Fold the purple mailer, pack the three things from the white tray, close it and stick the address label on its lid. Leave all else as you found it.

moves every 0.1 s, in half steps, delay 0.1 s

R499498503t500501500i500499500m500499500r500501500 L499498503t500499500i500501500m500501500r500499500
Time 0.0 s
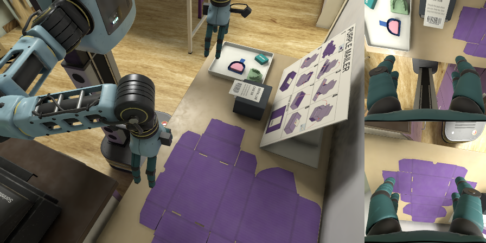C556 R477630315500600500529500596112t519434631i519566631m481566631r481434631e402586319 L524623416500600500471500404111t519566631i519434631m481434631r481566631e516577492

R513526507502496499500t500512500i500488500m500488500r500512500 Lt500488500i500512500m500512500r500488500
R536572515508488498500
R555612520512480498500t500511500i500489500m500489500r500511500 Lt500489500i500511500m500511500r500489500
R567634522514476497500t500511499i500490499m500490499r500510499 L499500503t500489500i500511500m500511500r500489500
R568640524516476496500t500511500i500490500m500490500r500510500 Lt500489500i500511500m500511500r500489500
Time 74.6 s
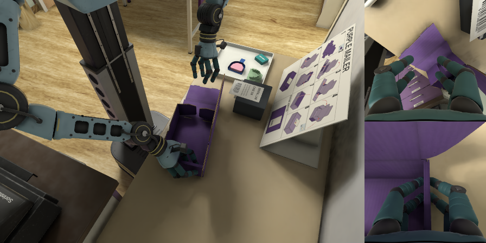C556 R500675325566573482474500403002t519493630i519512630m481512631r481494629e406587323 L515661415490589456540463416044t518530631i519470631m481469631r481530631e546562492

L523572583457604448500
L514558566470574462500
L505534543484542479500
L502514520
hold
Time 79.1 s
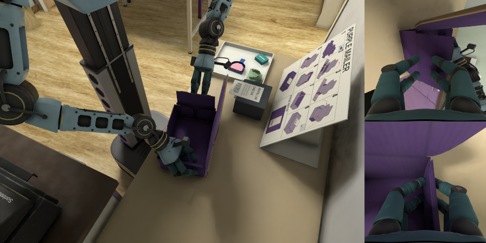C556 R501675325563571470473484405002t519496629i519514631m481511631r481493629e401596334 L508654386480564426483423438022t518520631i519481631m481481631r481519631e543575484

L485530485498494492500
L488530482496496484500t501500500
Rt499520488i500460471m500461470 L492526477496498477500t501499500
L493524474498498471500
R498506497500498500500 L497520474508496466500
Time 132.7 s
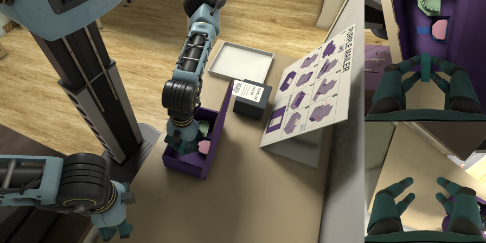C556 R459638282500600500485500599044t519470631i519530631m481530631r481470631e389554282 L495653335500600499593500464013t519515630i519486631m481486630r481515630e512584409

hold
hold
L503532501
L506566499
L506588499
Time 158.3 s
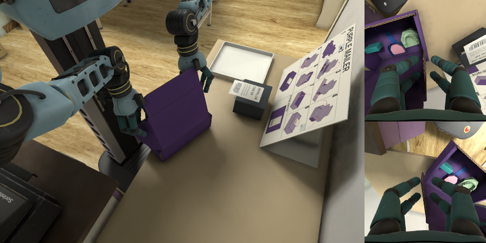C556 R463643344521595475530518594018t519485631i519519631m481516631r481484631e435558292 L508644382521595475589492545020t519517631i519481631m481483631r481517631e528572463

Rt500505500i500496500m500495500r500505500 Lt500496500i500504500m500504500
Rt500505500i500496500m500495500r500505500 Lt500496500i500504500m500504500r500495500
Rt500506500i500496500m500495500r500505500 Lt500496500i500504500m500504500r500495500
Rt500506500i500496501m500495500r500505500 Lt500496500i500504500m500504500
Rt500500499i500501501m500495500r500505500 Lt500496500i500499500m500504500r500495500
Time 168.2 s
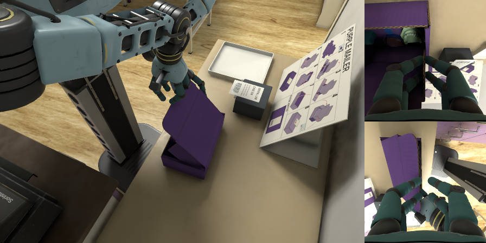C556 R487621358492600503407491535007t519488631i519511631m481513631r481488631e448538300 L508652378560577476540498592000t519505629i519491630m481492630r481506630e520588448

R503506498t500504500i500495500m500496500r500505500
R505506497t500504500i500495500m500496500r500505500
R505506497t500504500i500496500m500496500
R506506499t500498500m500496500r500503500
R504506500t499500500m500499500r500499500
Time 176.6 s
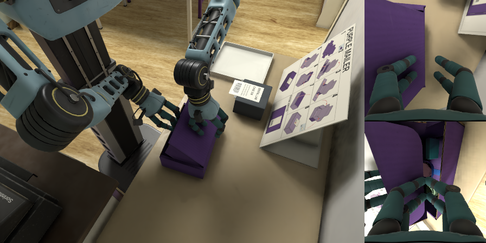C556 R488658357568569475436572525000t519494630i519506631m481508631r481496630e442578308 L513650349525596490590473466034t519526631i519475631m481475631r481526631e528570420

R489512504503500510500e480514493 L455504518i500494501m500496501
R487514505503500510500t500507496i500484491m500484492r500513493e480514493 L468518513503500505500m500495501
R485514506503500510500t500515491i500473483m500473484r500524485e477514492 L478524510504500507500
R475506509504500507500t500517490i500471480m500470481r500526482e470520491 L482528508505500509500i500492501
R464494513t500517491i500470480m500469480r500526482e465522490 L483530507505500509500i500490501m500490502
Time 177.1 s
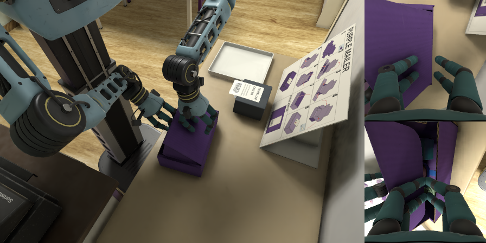C556 R484661359563574476431568526000t519496629i519505631m481508631r481498629e438581307 L508652351522597491591476466031t519526631i519478630m481479630r481526631e527571420

R454482516501500502500t500517491r500526482e467520491 L486534508505500513500i500488502m500489502
R452478517i500469479 L490536506507500517500i500488502m500488502
R465482515 L490534506i500489502m500489502
Rt500518490m500468479r500527482 L493532504
L493528504
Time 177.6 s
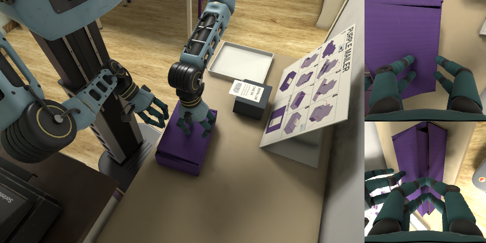C556 R477657361563574477431567527000t519496629i519505631m481508631r481498629e433584306 L506658352514599495592485465040t519526631i519470632m481470632r481526631e525574420

R497498502 L494522506i500497501m500497501
Li500498500
L495508503i500499500m500499500
Rt500515492i500473483m500472483r500523485 Li500500501
Rt500508496i500482490m500481490r500515491 L497506502i500501500m500499500
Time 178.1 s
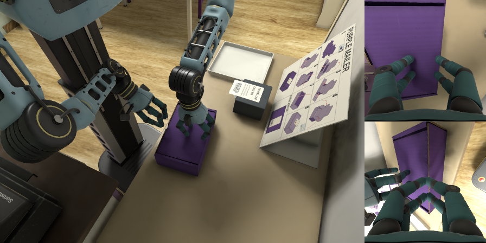C556 R477657361563574476431567527000t519496629i519505631m481508631r481498629e433584306 L506660352513599495592486465040t519526631i519470632m481471632r481526631e525575419

Rt500502499i500492496m500491496r500505497 Li500501500m500500501
Rt500499500i500496498m500496498r500500499 Li500501500m500501500
R507482492503500505500t500498500i500498498m500498498r500499499 L499486503t500496501i500505500m500505500r500496501
R518452474506500515500t500493500i500505499m500504499r500493500 L499452503t500496500i500506499m500506499r500496500
R535426448509498529500t500488501i500513500m500511500r500486501 L498436501t500495500i500506499m500506499r500495500
R554416424515498547500t500488501i500514501m500512501r500484501 L497450502i500506500m500506500r500496500
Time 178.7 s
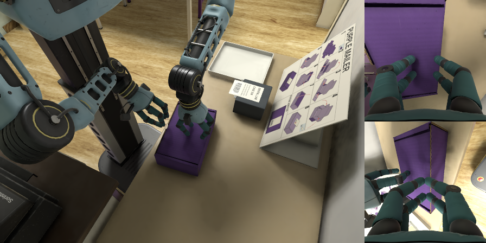C556 R478653359559578478428563528002t519490630i519508630m481510631r481493630e433579301 L506656352514599495592485465032t519523631i519475631m481475631r481524631e526573420

R570414404519496558500r500489501 L497474502t500495498i500508498m500508498r500492498
R579412394524496564500t500497500i500505500m500504500 Lt500499500i500503500m500503500r500498500
R586410391526498563500i500501500r500494502 L496498505501500502500t500495499i500507498m500506498r500492498
R597408387525502562500t500501500m500499500r500487503 L484504509t500501501i500499501m500497501r500502501
R575424417526500554500m500499500
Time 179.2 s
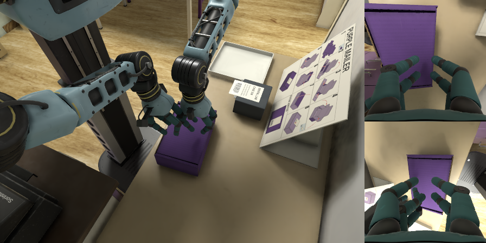C556 R491638339524596489408526531023t519480631i519520631m481520631r481485630e433556290 L506652352511599496593488466019t519518630i519482630m481484630r481516630e527571421

R548446450520500537500r500498500
R521470477t500501500i500499500
R507486492505500509500m500499500
Rt500501500i500499500r500502500
hold
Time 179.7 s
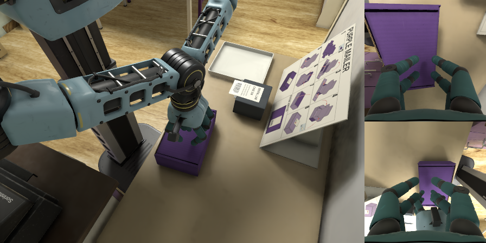C556 R499629330503600499405503532021t519481631i519519631m481519631r481481631e436551291 L505652352513599495593486465023t519520631i519480631m481480631r481520631e527572421

hold
hold
hold
L514466538
L528432576
L540404606
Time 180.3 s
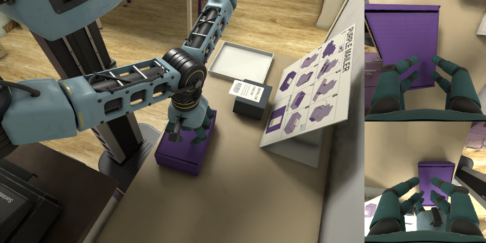C556 R499630330503600499405503532020t519482631i519518631m481518631r481482631e436551291 L506650354513599495593486465023t519520631i519480631m481480631r481520631e530569426

L545392614
L547390613
L543398602
L531424577
L517452548
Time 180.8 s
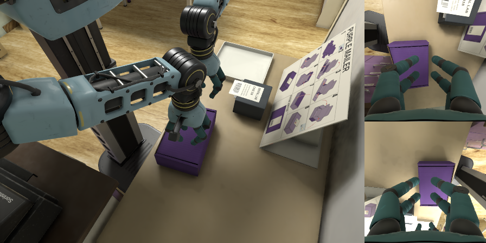C556 R499629330503600499405503532020t519482631i519518631m481518631r481482631e436551291 L516629376513599494593485465023t519520631i519480631m481480631r481520631e536557450

L506476524
hold
L499494503
hold
L498498501
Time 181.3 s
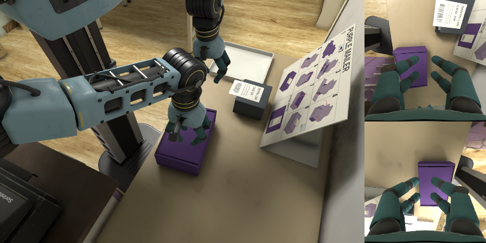C556 R499630330503600499405503532020t519482631i519518631m481518631r481482631e436551291 L517625380513599495593486465023t519520631i519480631m481480631r481520631e536555453

hold
L498500501
L503506501498498497500
L512514500495498491500
L524526503493496483500e494520510
L536536503491494475500e488538516
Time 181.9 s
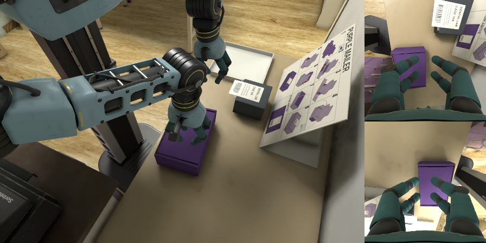C556 R499630330503600499405503532020t519482631i519518631m481518631r481482631e436551291 L519627380517598493592482466023t519520631i519480631m481480631r481520631e536556454

L546546509487490468500e481552524
L555552513485488460500e476560531
L561554523484486454500e468566541
L564552533482486446500e460570547
L561548544480488440500e451568557
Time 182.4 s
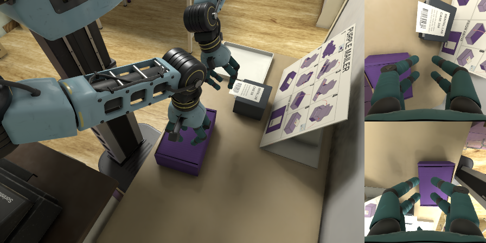C556 R499629330503600499405503532020t519482631i519518631m481518631r481482631e436551291 L531637382543589487586455477023t519520631i519480631m481480631r481520631e531568460

L553538555480490436500e445564562
L541524562481494433500e440558565
L529512569481498433500e435550568
L512498571483502432500e433540569
L496486571483506432500e434530566
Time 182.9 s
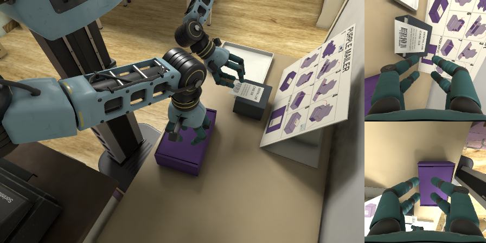C556 R499629330503600499405503532020t519482631i519518631m481518631r481482631e436551291 L541641394577560479559420488023t519520631i519480631m481480631r481520631e519579473

L479474565483512436500e436520563
L464468559484516443500e442512560
L454464549487520448500e447506552
L450464542488520454500e455502546
L451466532490518462500e461498538
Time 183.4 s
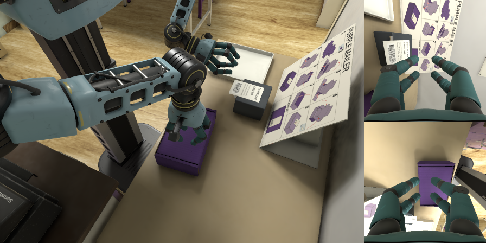C556 R499629330503600499405503532020t519482631i519518631m481518631r481482631e436551291 L535635405591525466524403493023t519520631i519480631m481480631r481520631e508581485

L456472524491516471500e470496528
L466478517494512481500e479496521
L478486510496508489500
hold
hold
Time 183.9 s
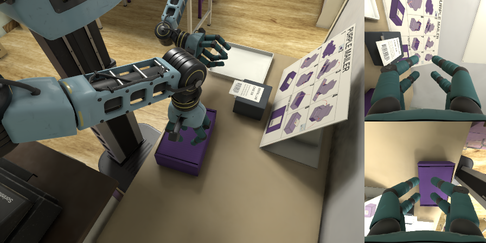C556 R499630330503600499405503532020t519482631i519518631m481518631r481482631e436552291 L529631408590511458510401495023t519520631i519480631m481480631r481520631e504581489

hold
hold
L497542499
L497584499
L497616499
L496626500
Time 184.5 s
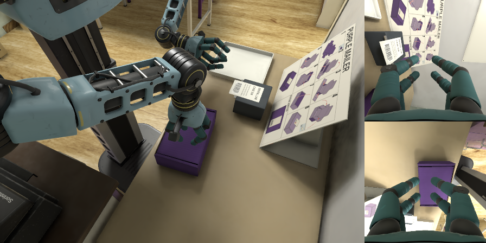C556 R499629330503600499405503532020t519482631i519518631m481518631r481482631e436552291 L529638408590510458509401496023t519520631i519480631m481480631r481520631e501586486

L497624502
L496614500
L497586502
L498554501
L498528501
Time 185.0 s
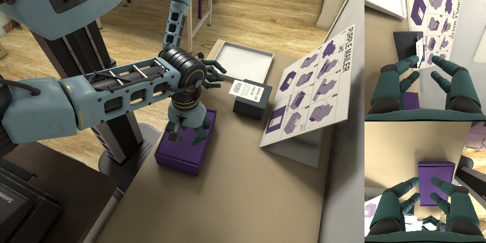C556 R499630330503600499405503532020t519482631i519518631m481518631r481482631e436552291 L529661408590510458509400496023t519520631i519480631m481480631r481520631e495597477

hold
hold
hold
hold
L531504490t500495500i500505500m500505500r500495500
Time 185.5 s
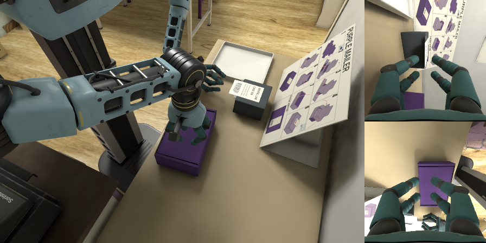C556 R499630330503600499405503532020t519482631i519518631m481518631r481482631e436552291 L529663408590511458510401496023t519520631i519480631m481480631r481520631e494597476

L559510479
L572510474t500495500i500505500m500505500r500495500
L562504475t500495500i500505500m500505500r500495500
L540500482t500495500i500505500m500505500r500495500
L522498490t500495500i500505500m500505500r500495500
